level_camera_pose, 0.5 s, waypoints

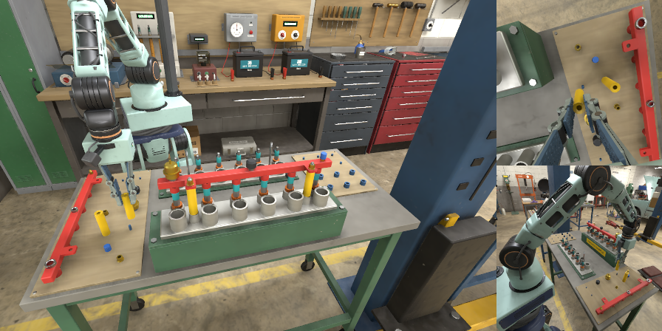R -318 447 534, 0 100 0, -96 0 -27, 20. Base. Camera 567, 1 54 84, 100 -3 0
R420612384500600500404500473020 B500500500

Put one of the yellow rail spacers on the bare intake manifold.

R461599413500600500404500473000
